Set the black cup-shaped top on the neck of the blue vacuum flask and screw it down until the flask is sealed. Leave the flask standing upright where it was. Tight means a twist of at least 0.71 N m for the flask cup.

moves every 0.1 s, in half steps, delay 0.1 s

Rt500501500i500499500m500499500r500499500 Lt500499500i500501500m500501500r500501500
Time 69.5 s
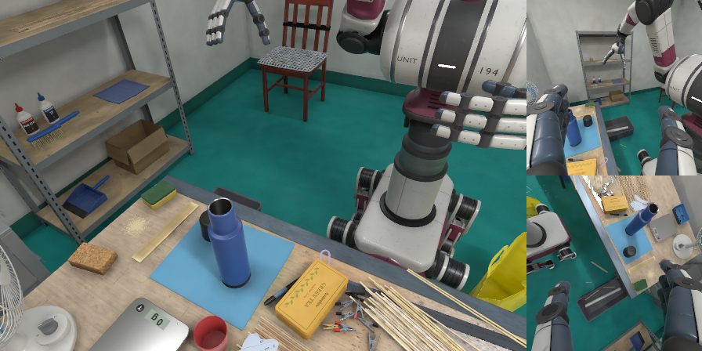C541 R483570459501590457422473444126t500425645i523574647m500574647r477574647e548508440 L571563358434507575575511565126t500576645i523426647m500426647r477426647e676535352

R497508493502492504500t500509500i500491500m500491500r500491500 L493506500499498497500t500491500i500509500m500509500r500509500
R491520485505478510500t500512500i500488500m500488500r500488500 L482518502499494494500t500488500i500512500m500512500r500512500
R485534471506464516500t500511499i500489499m500489499r500489499 L468532505498490492500t500489500i500511500m500511500r500511500
R480546461507456519500t500508499i500490499m500490499r500490499 L455544507497486491500t500492500i500511500m500511500r500511500
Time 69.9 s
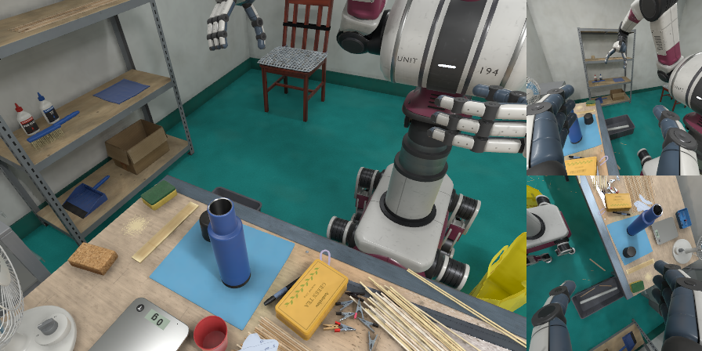C541 R481574455501591459433470432108t500436645i523562647m500562647r477562647e548509438 L568567358431510572573509568109t500565645i523438647m500438647r477438647e674535352

R476554456507454522500t500507500i500489500m500489500r500489500 L450552508495484490500t500493500i500504500m500504500r500504500
R476556456507452522500t500506500i500495500m500495500r500495500 L448552507496484488500t500494500i500504500m500504500r500504500
R476556456509452520500t500507500i500495500m500495500r500495500 L450552508498484489500t500502500i500501500m500501500r500501500
R476556456508452517500t500504500i500499500m500499500r500499500 L450552508498484489500t500494501i500507500m500507500r500507500
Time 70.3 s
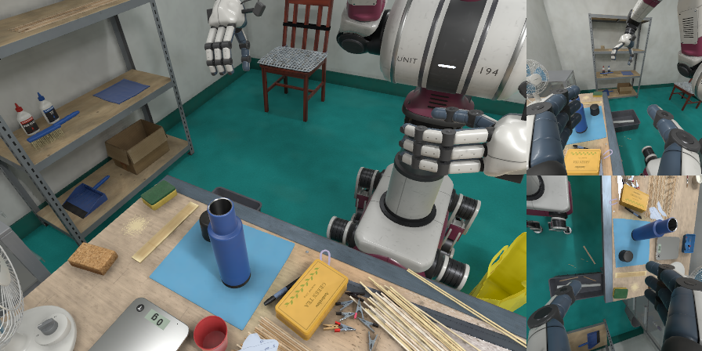C541 R476586446501594465466467412092t500443645i523553647m500553647r477553647e546513434 L557578360425517564566505575098t500559646i523444647m500444647r477444647e667535351

R477554454508452517500i500495500m500495500r500495500 L449552505497484491500t500498499i500502500m500502500r500502500
R477554454507452519500i500499500m500499500r500499500 L450552508497484491500t500496500i500501500m500501500r500501500
R477554454507450519500t500503500i500498500m500498500r500498500 L450550508497484491500t500487500i500506500m500506500r500506500
R478556457508450517500t500513500i500494500m500494500r500494500 L450552508498484489500t500499500i500501500m500501500r500501500
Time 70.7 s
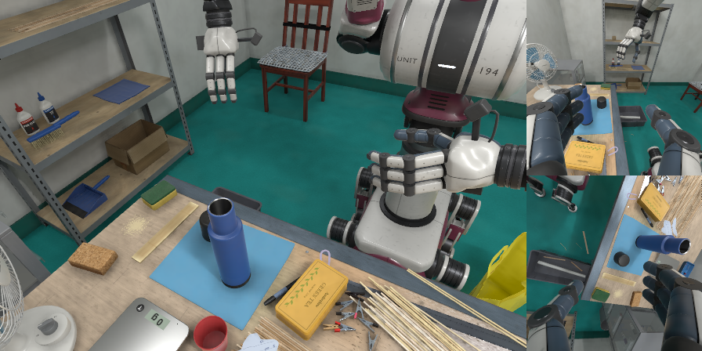C541 R471597436501596471505471404087t500445645i523550647m500550647r477550647e543518429 L546589361420524555557502582089t500554646i523448647m500448647r477448647e659538349

R476556456507452514500t500503499i500501500m500501500r500501500 L447552508498484489500t500502499i500498500m500498500r500498500
R476556456507452514500i500502500m500502500r500502500 L447552508497484491500
R476556456508450513500 L448552507497484491500
R477554454508450513500t500498500 L450550508497482491500
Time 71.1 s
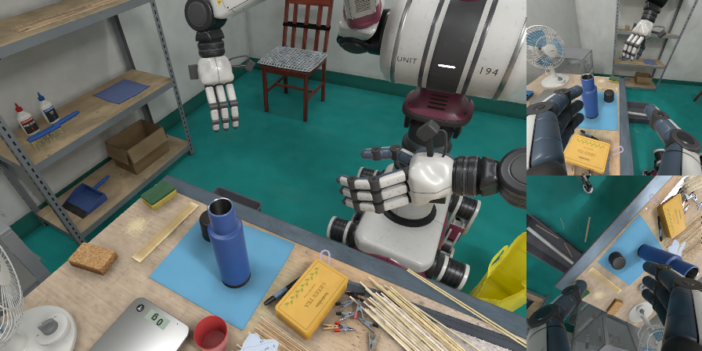C541 R466610427501597477542479412083t500449645i523550647m500550647r477550647e538524425 L534601363417531545548500588092t500556645i523446647m500446647r477446647e650542348

R477554454507450512500 L450552508497482491500
R476554456507450512500 L450552508497482491500
R476556456508450510500 L448552507498484492500
R476556456508450510500e472532489 L448550507498482492500
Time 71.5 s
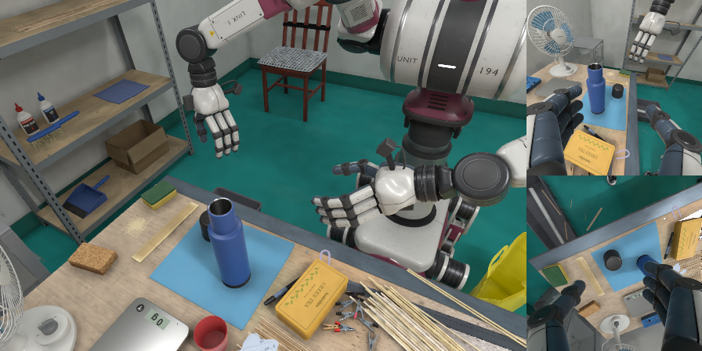C541 R461622418501599483573488432085t500448645i523550647m500550647r477550647e533531421 L523612364414538534536499593092t500556645i523446647m500446647r477446647e641549347

R478558457508448510500e473532490 L448552507498482492500
R480558458506448509500e475538486 L450552508497482493500
R480560461507450507500 L452556507497482493500
R483564467508450505500 L456558505497482493500
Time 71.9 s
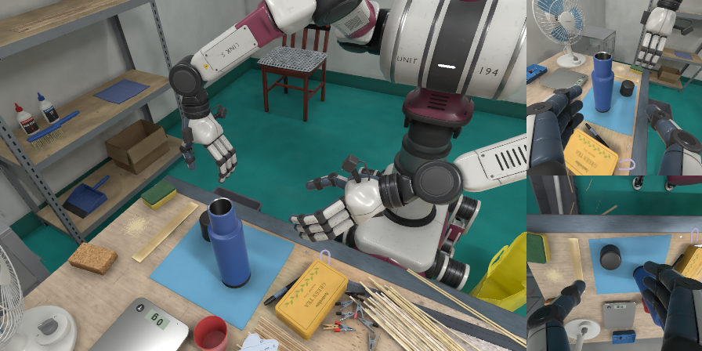C541 R457634409500599490593496464085t500448645i523550647m500550647r477550647e527540418 L512624366413543523524498597093t500556645i523446647m500446647r477446647e633562346

R486568474507448504500 L459560504497484493500
R490570479507448504500 L462562504497482493500
R493568486507450504500 L467560503497482493500e482608505
R495560492507450504500 L474556500497482493500
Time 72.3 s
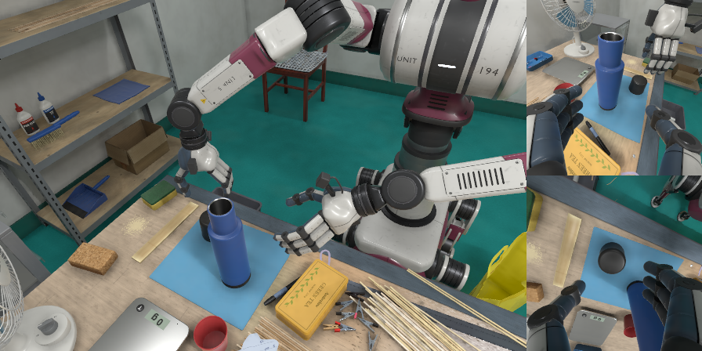C541 R454649404501600496600499502085t500448645i523550647m500550647r477550647e522550416 L504637366413549511512499599093t500556645i523446647m500446647r477446647e628582346

R498546496508454503500 L481544500498484496500
R501530498506466502500 L487528501499488497500
R503516499502480501500 L493514500499492497500
R500506500500492500500
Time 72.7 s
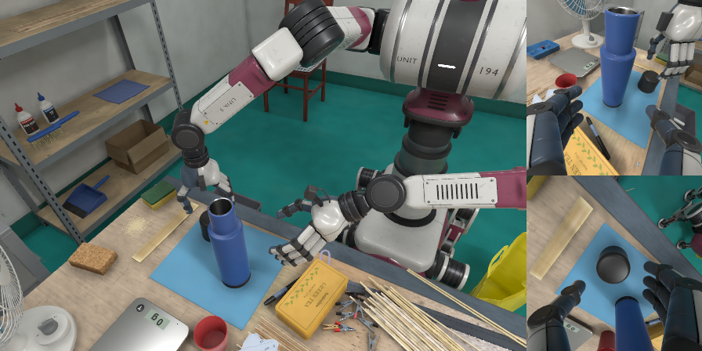C541 R454656404500600500596500528085t500448645i523550647m500550647r477550647e520555415 L501644366414552503503500600093t500556645i523446647m500446647r477446647e626592348

R499500502500498500500
hold
hold
R500500500
hold
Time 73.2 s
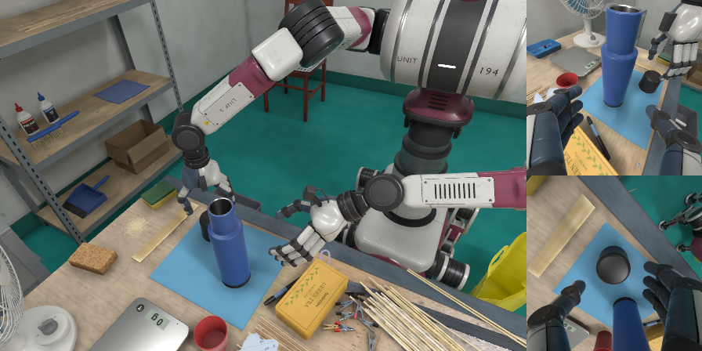C541 R454656404500600500596500529085t500448645i523550647m500550647r477550647e520555415 L501644366414552503503500600093t500556645i523446647m500446647r477446647e626592348

hold
R501526503
R501550503
R501566503
R500562500t500505500i500496500m500496500r500496500 L500500500
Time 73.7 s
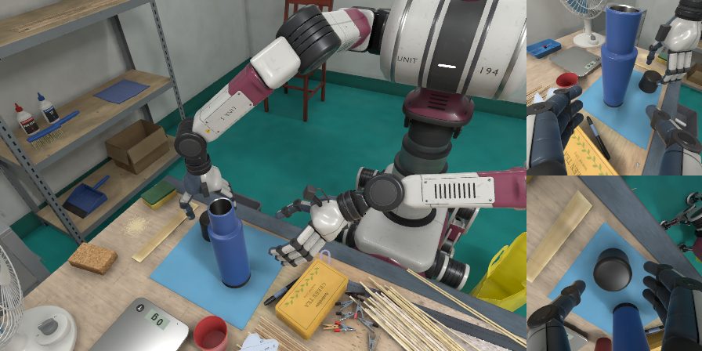C541 R454665404500600500596500529085t500448645i523550647m500550647r477550647e518561414 L501644366414552503503500600093t500556645i523446647m500446647r477446647e626592348

R502548501t500506500i500495500m500495500r500495500
R499530502i500495500m500495500r500495500
R500514500i500495500m500495500r500495500
Ri500495500m500495500r500495500
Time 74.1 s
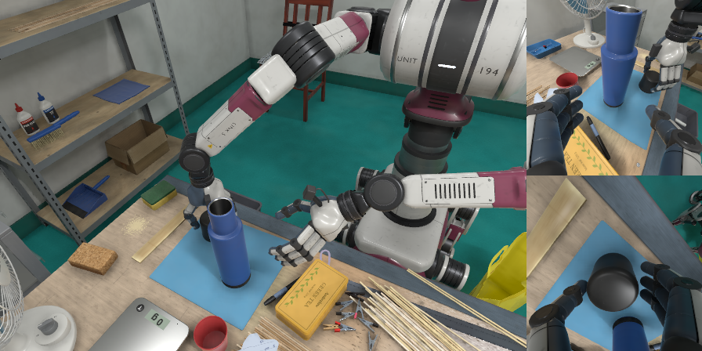C541 R454673404500600500596500529074t500453645i523545646m500545646r477545646e516566414 L501644366414552503503500600093t500556645i523446647m500446647r477446647e626592348

Rt500502500i500495500m500495500r500495500
Rt500503500i500495500m500495500r500495500
Rt500499500i500495500m500499500r500495500
Ri500495500r500495500
Ri500495500r500495500
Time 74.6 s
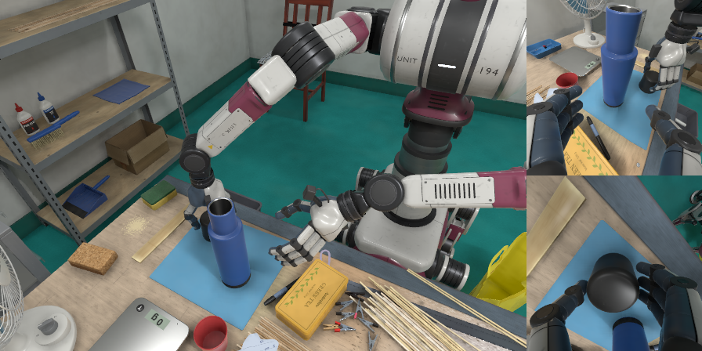C541 R454673404500600500596500529071t500453645i523538646m500542647r477538647e516566414 L501644366414552503503500600093t500556645i523446647m500446647r477446647e626592348

Ri500495500r500495500
Ri500495500r500495500
Ri500495500r500495500
Rt500502500i500499500r500499500
Rt500512500i500497500m500495500r500497500
Rt500522498i500492498m500490499r500492498
Rt500527496i500488497m500487498r500488497
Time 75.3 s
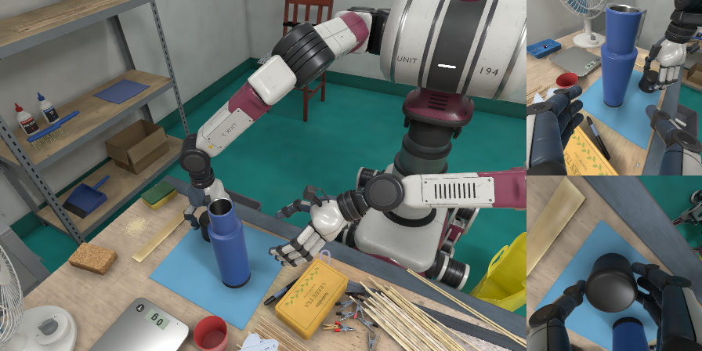C541 R454673404500600500596500529069t500454645i523533647m500540647r477533647e516566414 L501644366414552503503500600093t500556645i523446647m500446647r477446647e626592348

Ri500487497r500487497
Rt500526495i500486497m500486498r500485497
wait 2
R500486500500478500500e496482507 L487512501499500509500
R500468500500454500500 L473524501499500516500
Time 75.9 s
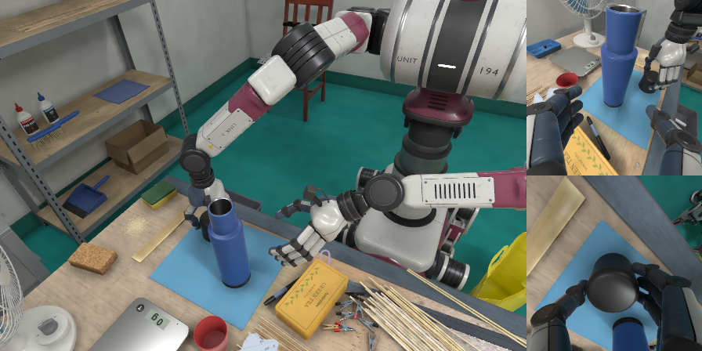C541 R454672404500600500594500535067t500455645i523533646m500540646r477533646e516564415 L500644366413550503503500600093t500556645i523446647m500446647r477446647e626595349

R500448500500436500500 L457536503501500520500
R500432500500426500500 L447542501501500524500
R501420498500424500500 L438542503500498526500
R501416498500424500500 L436538503500498526500
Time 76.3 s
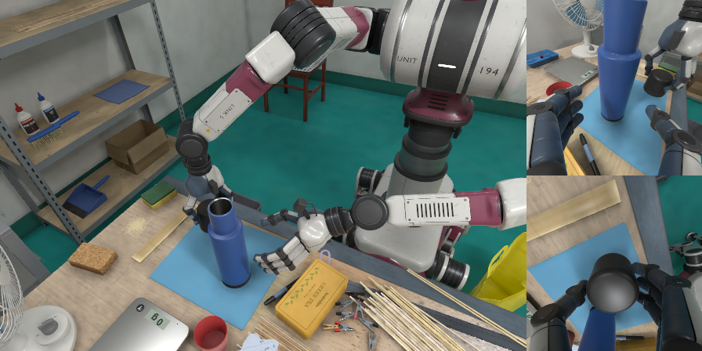C541 R454658404500600500565501576067t500455645i523533646m500540646r477533646e517552418 L489652367406535503503500600093t500556645i523446647m500446647r477446647e620612358

R501416498501424498500 L437530505500498526500
R501416498501424498500e505438529 L441522502501498524500
R501416496500424500500e510444525 L451516502501498520500
R501416496500422500500e519452519 L461510501502498516500t500494500i500503500m500503500r500503500
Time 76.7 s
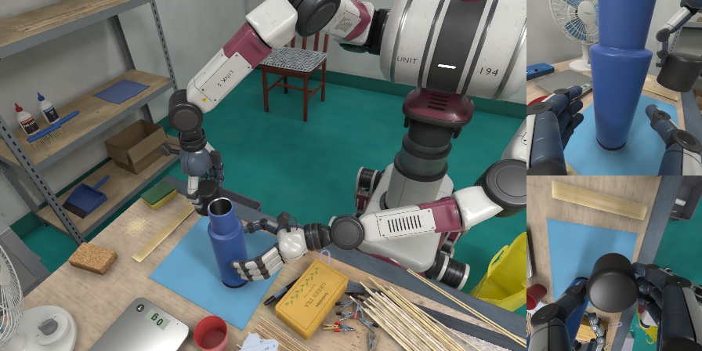C541 R454640404500600499513501599067t500455645i523533646m500540646r477533646e519539423 L476657367402519503503500600093t500556645i523446647m500446647r477446647e609622374

R502414497502422501500e525462509 L477504502499498509500i500504500m500504500r500504500
R502422497503428499500e520468510 L490502501m500504500r500504500
R501450496501456498500e511480509 L497500498i500504500m500504500r500504500
L498502499500500500500i500504500m500504500r500504500
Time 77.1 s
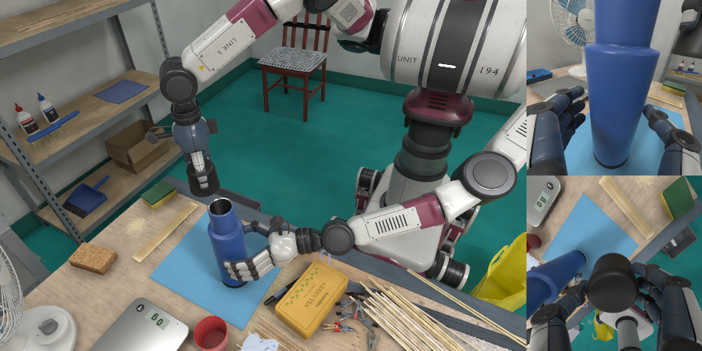C541 R455625403500600500468500595067t500455645i523533646m500540646r477533646e523533425 L473657367401516502503500600084t500551645i523449647m500450647r477450647e605623379

R497500501500498500500 Lt500498500i500504500m500504500r500504500
Lt500497500i500504500m500504500r500504500
Lt500497500i500504500m500504500r500504500
Lt500497500i500505500m500505500r500505500
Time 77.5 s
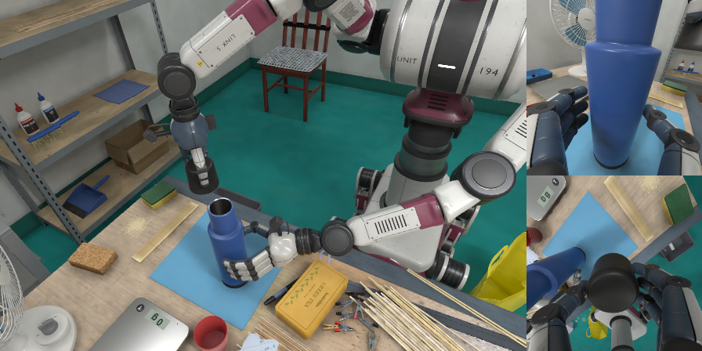C541 R454624403500600500465500594067t500455645i523533646m500540646r477533646e523532425 L473657367401516503503500600078t500549645i523454647m500454647r477454647e605623379

L500500500t500497500i500505500m500505500r500505500
Lt500496500i500505500m500505500r500505500
Lt500501500i500505500m500505500r500505500
R500502500 Li500500499m500500499r500505500
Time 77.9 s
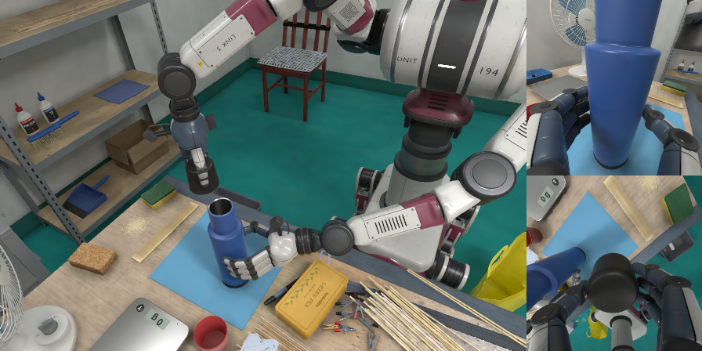C541 R454625403500600500465500594067t500455645i523533646m500540646r477533646e523532425 L473657367401516503503500600071t500548645i523459647m500459647r477459647e605623379

Lt500495500i500502500m500502500r500502500
Lt500484499i500506499m500506499r500505499
Lt500475497i500511499m500512499r500510499
R500492500500494500500 Lt500489500i500505500m500505500r500505500
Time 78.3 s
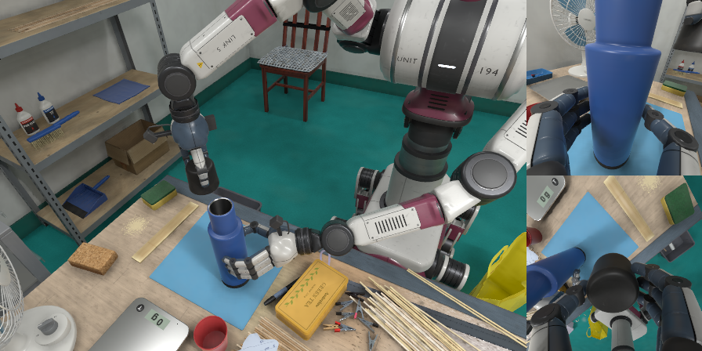C541 R454625403500600500465500594067t500455645i523533646m500540646r477533646e523532425 L473657368401516503503500600068t500546645i523460647m500460646r477460647e605623379

R501480498500482500500e508496498 Lt500503500i500499500m500499500r500500501
R502466497500472500500e513492499 Lt500504500i500498500m500498500r500499500
R503456495500464500500e512486503 Lt500505500i500497500m500497500r500497500
R503448492500460500500e514488500 Lt500505500i500496500m500496500r500496500
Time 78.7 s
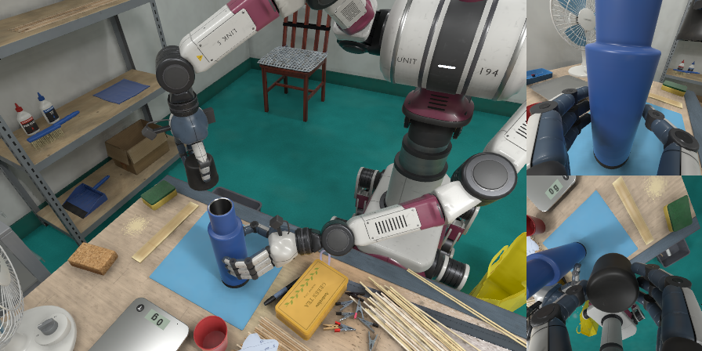C541 R455618402500600500448500586067t500455645i523533646m500540646r477533646e525530426 L473657367401516503503500600074t500549645i523458647m500458647r477459647e605623379

R506448487500460500500e514488500 Lt500505500i500496500m500496500r500496500
R511452479501460498500 L500496500t500501500i500495500m500494500r500493500
R513456473501460498500 L497486501502496501500t500499500i500496500
R515462467500460500500e511496498 L496480502m500497500r500496499
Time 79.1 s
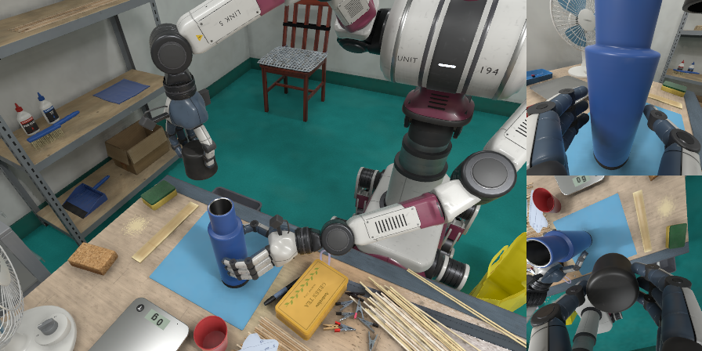C541 R457608398500600500425500566067t500455645i523533646m500540646r477533646e528528426 L473656368401515502502500600082t500552645i523453647m500452647r477452647e605623379

R517470459500460500500e518506488 L496476502500496500500
R522480452500460500500e511508486 L497480501500496500500t500499500
R522488452498462499500e505508489
R521494454498462499500e503508492 L499498502t500494500i500505500m500505500r500505500
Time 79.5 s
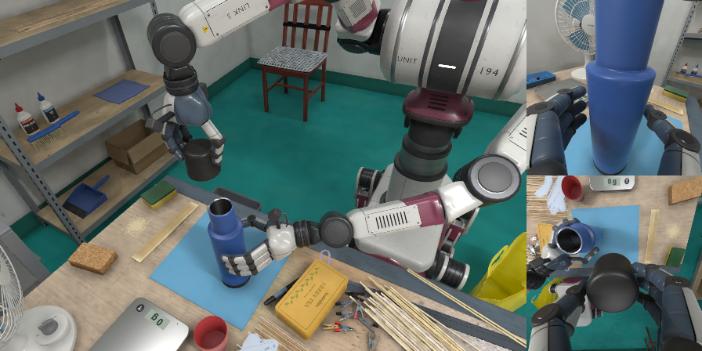C541 R461603389500600500409500542067t500455645i523533646m500540646r477533646e530529424 L472652368401515499499500600082t500551645i523452647m500451647r477451646e606623378

R522502452500460500500
R521506454500460500500 Li500505500m500505500r500505500
R519506460500460500500 Li500505500m500505500r500505500
R517506463498460499500 Lt500503500i500505500m500505500r500505500
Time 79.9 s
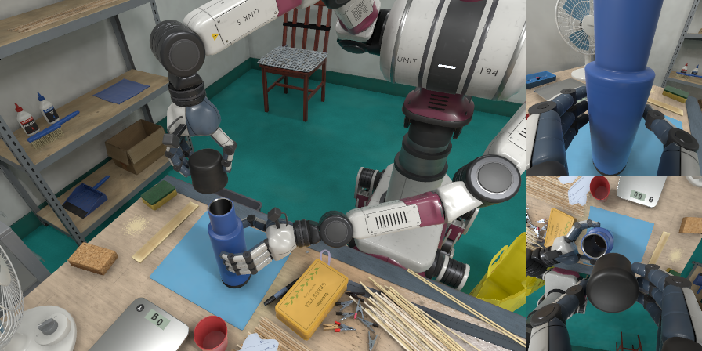C541 R465604380500600500401500517067t500455645i523533646m500540646r477533646e531531422 L472652368401515499499500600073t500547645i523456647m500456647r477456646e606623378

R515506467498460499500 Li500505500m500505500r500505500
R514506468500462500500 Li500505500m500499500r500505500
R510506473500462500500 Lt500495500i500502500m500502500r500502500
R511504476500460500500 Lt500485499i500506499m500506499r500506499
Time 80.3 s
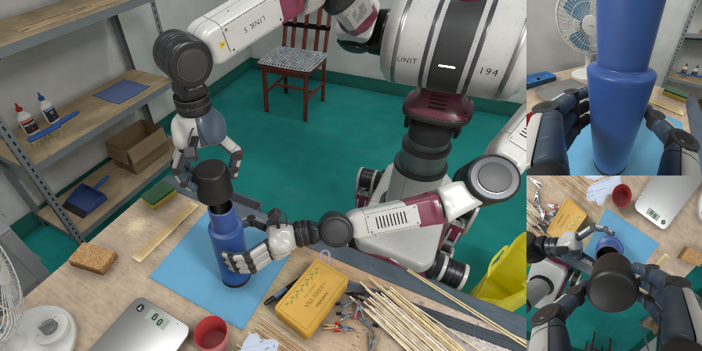C541 R468605373500600500401500488067t500455645i523533646m500540646r477533646e530533421 L472652368401515499499500600073t500550645i523461647m500459647r477460646e606623378

R509502479498460499500 Lt500476497i500510499m500511499r500510499
R508502484498460499500 Lt500474496i500513498m500513498r500513498
R505502489500460500500 Lt500474496i500515498m500515498r500515498
R505502492500466500500
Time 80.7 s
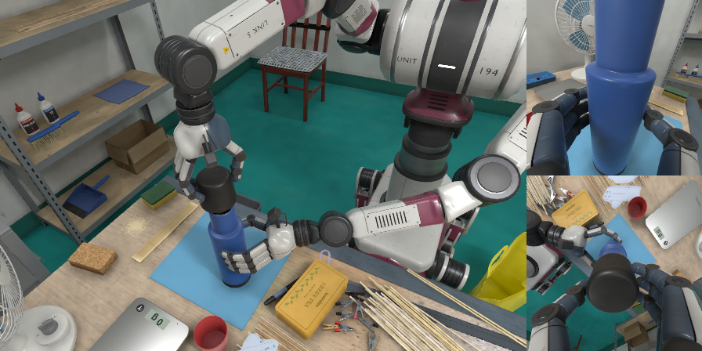C541 R470606369500600500411500455067t500455645i523533646m500540646r477533646e529535420 L472652368401515499499500600068t500546645i523461647m500460646r477460646e606623378

R503502495500474500500e486496507
R502500497500482500500e484492513 Lr500515498
hold
hold
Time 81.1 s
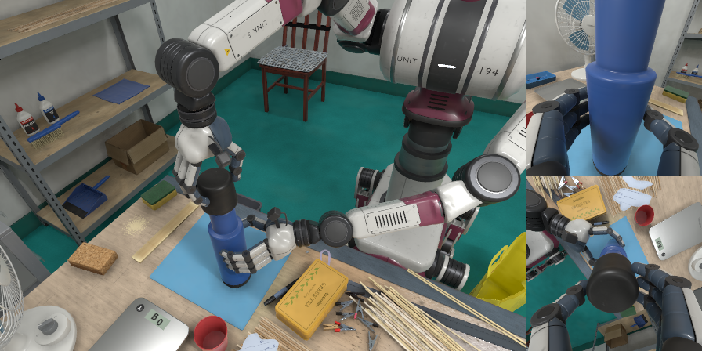C541 R470606368500600500418500443067t500455645i523533646m500540646r477533646e527534422 L472652368401515499499500600068t500546645i523461647m500460646r477460646e606623378

hold
hold
R500500500
hold
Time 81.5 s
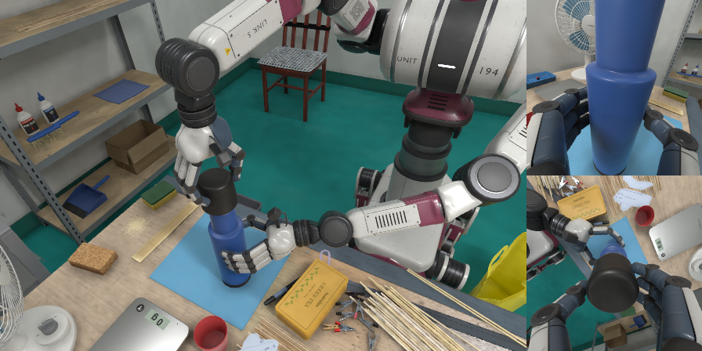C541 R470606368500600500418500443067t500455645i523533646m500540646r477533646e527534422 L472652368401515499499500600068t500546645i523461647m500460646r477460646e606623378

hold
hold
hold
hold
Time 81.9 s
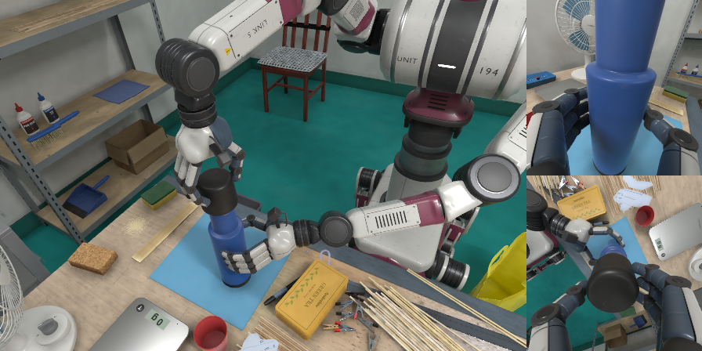C541 R470606368500600500418500443067t500455645i523533646m500540646r477533646e527534422 L472652368401515499499500600068t500546645i523461647m500460646r477460646e606623378

R500498500
hold
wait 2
R500502500
R502504501
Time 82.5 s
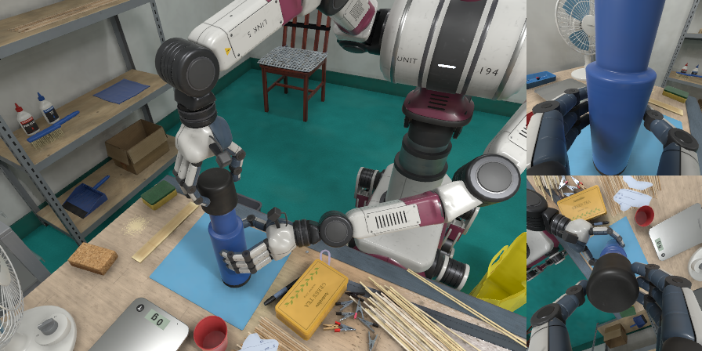C541 R470606368500600500418500443067t500455645i523533646m500540646r477533646e527534422 L472652368401515499499500600068t500546645i523461647m500460646r477460646e606623378

R502508501
R500508500
R500508500
R500508500
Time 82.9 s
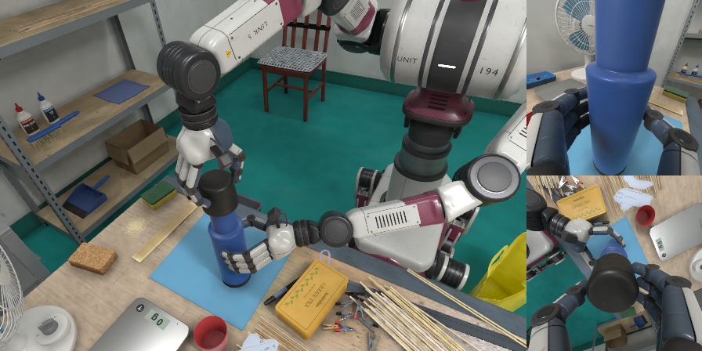C541 R470607368500600500418501443067t500455645i523533646m500540646r477533646e527534422 L472652368401515499499500600068t500546645i523461647m500460646r477460646e606623378

R500508500
R500508500
R500508500
R500508500
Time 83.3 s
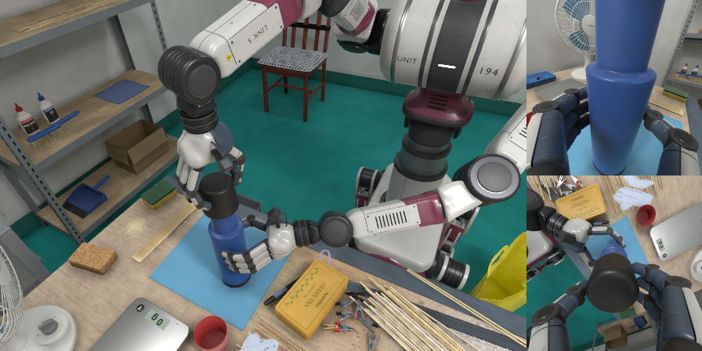C541 R470609368500600500418500443067t500455645i523533646m500540646r477533646e527535421 L472652368401515499499500600068t500546645i523461647m500460646r477460646e606623378

R500508500
hold
hold
hold
